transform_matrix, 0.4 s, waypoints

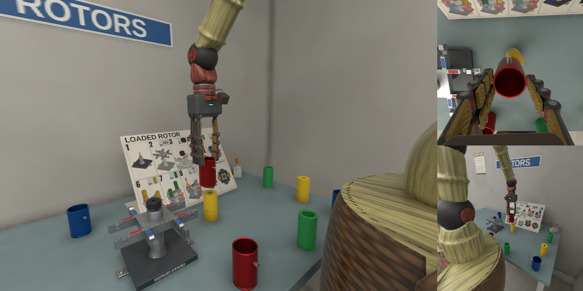R 499 207 213, 1 -1 -100, 32 -95 2, 51. Base. Camera -45 396 349, 91 -38 -18, -39 -92 -2
matrix: 0.947 0.320 0.012 0.499 0.320 -0.947 -0.012 0.207 0.007 0.015 -1.000 0.213; gripper: 0.051
base: 0.000 0.000 0.000

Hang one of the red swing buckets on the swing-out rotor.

matrix: 0.965 0.262 0.002 0.425 0.262 -0.965 -0.005 0.301 0.000 0.005 -1.000 0.205; gripper: 0.046
